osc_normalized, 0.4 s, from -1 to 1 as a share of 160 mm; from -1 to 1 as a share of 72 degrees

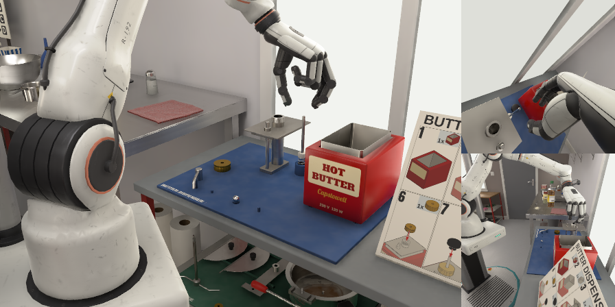R 617 373 229, 0 -3 -100, 83 -56 1, 48, tips 21 32 176, 34 101 178, 9 102 178, -14 57 94, -30 56 85. Base. Camera 69 -598 552, 32 86 -39, 94 -35 -3

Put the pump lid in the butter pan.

[-0.126, 0.318, -0.099, 0.005, 0.004, 0.170, 0.30, 0.000, 0.000, 0.000, 0.000, 0.000, 0.000, 0.000, 0.000, 0.000, 0.000, 0.000, 0.000, 0.000, 0.000, 0.000, 0.000, 0.000, 0.000]
